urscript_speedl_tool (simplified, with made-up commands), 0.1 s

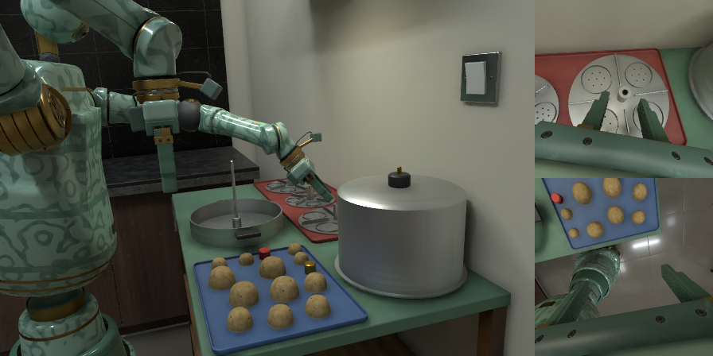R -170 145 641, 0 100 0, 27 0 -96, 110. L 142 318 1063, 65 76 -4, -7 1 -100, 44. Base. Camera 399, -2 24 97, 100 6 0

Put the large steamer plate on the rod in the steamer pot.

right: speedl(in_tool([0.000, 0.000, 0.000, 0.00, 0.00, 0.00]), a=5)
right: rq_move(0)
left: speedl(in_tool([-0.013, 0.010, 0.118, -0.06, 0.02, -0.05]), a=5)
left: rq_move(152)
set_base([0.000, 0.000, 0.00])
